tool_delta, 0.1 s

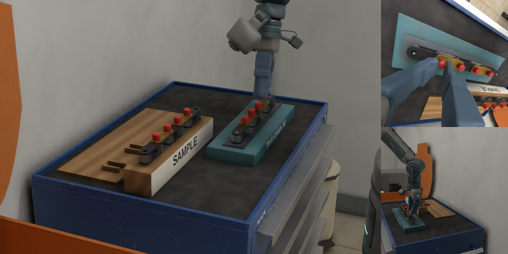R 173 475 1385, -9 96 -27, -31 -29 -91, 14. Base. Camera 558, 0 38 93, 100 -1 0

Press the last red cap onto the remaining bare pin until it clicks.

R500499504500500500486 B500500500
